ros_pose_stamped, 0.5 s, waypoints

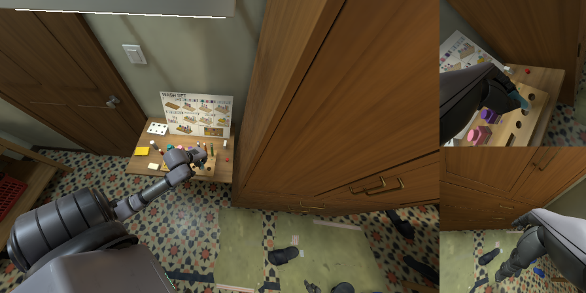R 270 -330 84, 0 0 -100, 100 0 0, 96, tips 15 -12 123, 26 105 124, 5 106 125, -16 106 122, -40 102 103. L 361 339 134, 0 -1 -100, -100 -7 0, 7, tips 15 -33 125, 21 -56 126, 5 -55 125, -12 -43 56, -28 -40 51. Base. Head 45 60. Camera 207 47 856, 35 36 -87, 71 -70 0
right_pose: {position: {x: 0.2699, y: -0.3301, z: 0.0835}, orientation: {x: -0.707, y: -0.707, z: -0.001, w: 0.000}}
right_gripper: {position: 0.0960}
right_thumb: {thumb_x: 0.0150, thumb_y: -0.0121, thumb_z: 0.1231}
right_index: {index_x: 0.0259, index_y: 0.1055, index_z: 0.1244}
right_middle: {middle_x: 0.0050, middle_y: 0.1064, middle_z: 0.1253}
right_ring: {ring_x: -0.0161, ring_y: 0.1062, ring_z: 0.1217}
right_little: {little_x: -0.0397, little_y: 0.1020, little_z: 0.1032}
left_pose: {position: {x: 0.3611, y: 0.3386, z: 0.1341}, orientation: {x: 0.731, y: -0.683, z: 0.006, w: 0.003}}
left_gripper: {position: 0.0074}
left_thumb: {thumb_x: 0.0151, thumb_y: -0.0332, thumb_z: 0.1252}
left_index: {index_x: 0.0212, index_y: -0.0561, index_z: 0.1258}
left_middle: {middle_x: 0.0050, middle_y: -0.0552, middle_z: 0.1255}
left_ring: {ring_x: -0.0118, ring_y: -0.0428, ring_z: 0.0558}
left_little: {little_x: -0.0278, little_y: -0.0402, little_z: 0.0505}
base: {forward: 0.0000, left: 0.0000, turn_left: 0.000}
head: {pan: 0.790, tilt: 1.045}

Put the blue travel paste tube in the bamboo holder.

right_pose: {position: {x: 0.2698, y: -0.3299, z: 0.0834}, orientation: {x: -0.707, y: -0.707, z: -0.001, w: 0.000}}
right_thumb: {thumb_x: 0.0150, thumb_y: -0.0120, thumb_z: 0.1231}
right_index: {index_x: 0.0259, index_y: 0.1054, index_z: 0.1244}
right_ring: {ring_x: -0.0161, ring_y: 0.1062, ring_z: 0.1218}
left_pose: {position: {x: 0.3770, y: 0.3307, z: 0.1340}, orientation: {x: 0.814, y: -0.581, z: 0.007, w: 0.000}}
left_gripper: {position: 0.0000}
left_thumb: {thumb_x: 0.0181, thumb_y: -0.0486, thumb_z: 0.1207}
left_index: {index_x: 0.0202, index_y: -0.0462, index_z: 0.1220}
left_middle: {middle_x: 0.0050, middle_y: -0.0501, middle_z: 0.1229}
left_ring: {ring_x: -0.0117, ring_y: -0.0429, ring_z: 0.0558}
left_little: {little_x: -0.0274, little_y: -0.0398, little_z: 0.0509}
base: {forward: 0.0004, left: -0.0003, turn_left: 0.000}
